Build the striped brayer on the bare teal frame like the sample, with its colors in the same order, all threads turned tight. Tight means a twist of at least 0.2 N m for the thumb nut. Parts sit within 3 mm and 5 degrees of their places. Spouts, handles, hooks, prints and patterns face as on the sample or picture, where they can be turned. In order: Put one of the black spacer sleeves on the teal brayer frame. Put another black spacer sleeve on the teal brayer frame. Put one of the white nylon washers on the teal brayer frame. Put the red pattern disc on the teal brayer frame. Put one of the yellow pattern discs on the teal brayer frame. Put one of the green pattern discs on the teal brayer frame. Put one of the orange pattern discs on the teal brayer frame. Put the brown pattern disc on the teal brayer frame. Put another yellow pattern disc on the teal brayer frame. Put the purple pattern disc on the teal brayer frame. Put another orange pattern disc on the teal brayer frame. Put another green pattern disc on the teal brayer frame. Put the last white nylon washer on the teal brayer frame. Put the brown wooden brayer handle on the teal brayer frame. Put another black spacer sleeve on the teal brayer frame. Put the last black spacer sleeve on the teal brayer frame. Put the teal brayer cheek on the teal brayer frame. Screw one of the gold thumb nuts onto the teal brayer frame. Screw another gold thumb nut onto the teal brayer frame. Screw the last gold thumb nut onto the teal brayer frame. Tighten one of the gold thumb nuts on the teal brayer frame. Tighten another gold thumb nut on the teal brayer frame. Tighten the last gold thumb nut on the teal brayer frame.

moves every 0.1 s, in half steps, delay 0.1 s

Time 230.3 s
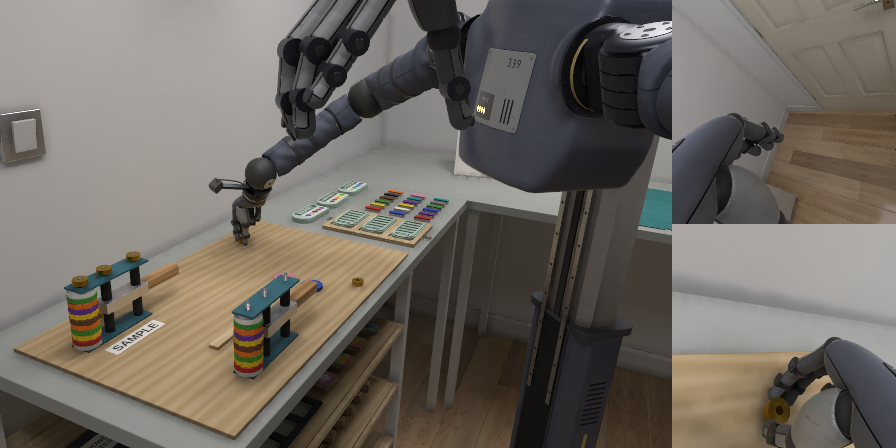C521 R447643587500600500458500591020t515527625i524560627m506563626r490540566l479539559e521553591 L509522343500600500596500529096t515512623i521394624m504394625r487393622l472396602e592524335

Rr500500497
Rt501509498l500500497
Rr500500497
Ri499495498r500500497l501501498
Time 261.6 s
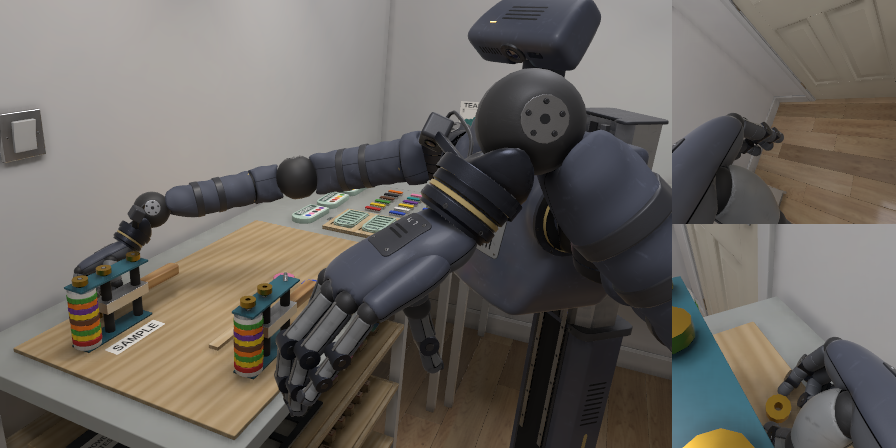C521 R392644488511587451403500477015t515526624i516568625m506543574r490540566l478540559e483591548 L509572343500600500596500529096t515512623i521394624m504394625r487393622l472396602e592574335

Rt500503500
Rt500503500i500497500
Rt499500500i499500500
Rt500504499i500496499m500500499r500500499
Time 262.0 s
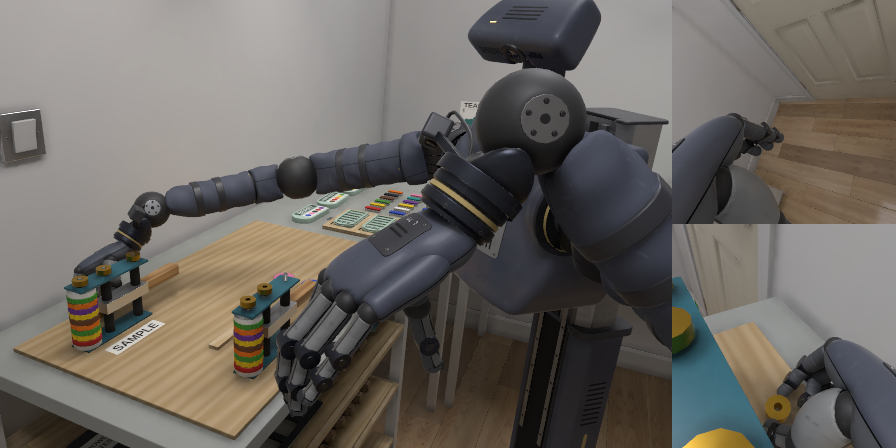C521 R392644488511587451403500477012t515529624i516567625m506543574r490540566l478540559e483591548 L509572343500600500596500529096t515512623i521394624m504394625r487393622l472396602e592574335

Rt500509498i501491498m500500497r500500497l500500498
Rt501512497i502489497l501500497
Rm500500497r500500497 L500500500
Rt501512497i501489497m500500497r500500497l501501498
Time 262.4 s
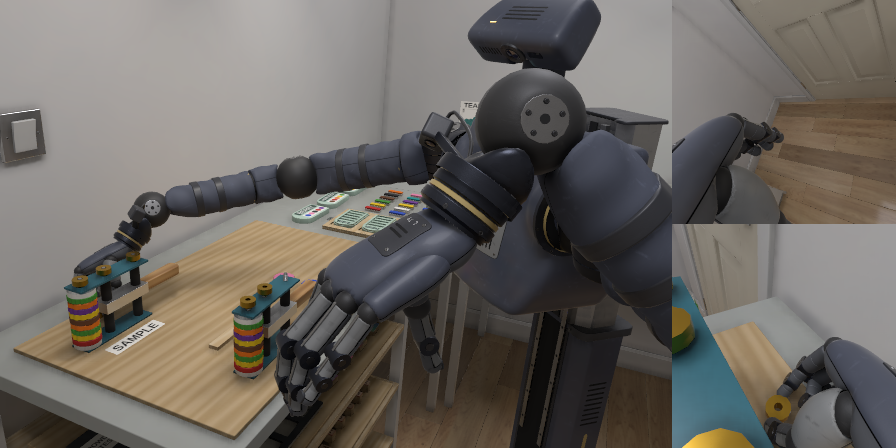C521 R392644488511587451403500477009t515530624i516565625m506544572r490540564l479540557e483591548 L509572343500600500596500529096t515512623i521394624m504394625r487393622l472396602e592574335

Rm500500497r500500497l501500498
Rm500500497r500500497l500500498
hold
R500498500m500500497r500501497l500500498
R500488500
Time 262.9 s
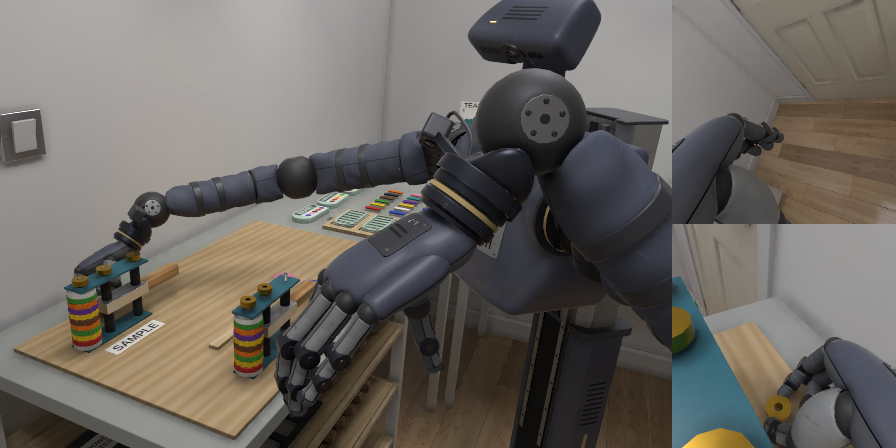C521 R392644488511587451403500477009t515530624i515565625m507544567r490540560l479540554e483591548 L509572343500600500596500529096t515512623i521394624m504394625r487393622l472396602e592574335

R500474500m500500497r500501498l500501498
R498454501
R500436500m500501498r500501498l500501499
R500418500e495456517
